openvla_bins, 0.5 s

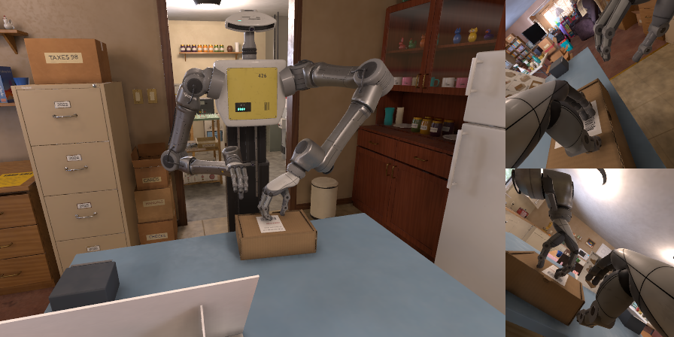R -38 88 1081, 12 91 -40, 9 -41 -91, 56, tips 13 15 134, 25 87 136, 7 87 136, -12 88 131. L 74 150 996, 0 95 30, 94 -10 32, 38, tips 14 -24 134, 25 -77 136, 6 -78 135, -12 -78 131. Base. Camera 542, -2 -95 -31

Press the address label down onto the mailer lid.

70 97 118 135 128 130 160 128 127 128 128 129 128 128 129 128 128 129 128 133 140 94 128 128 128 93 128 128 128 128 127 128 128 128 128 128 128 128 128 128 128
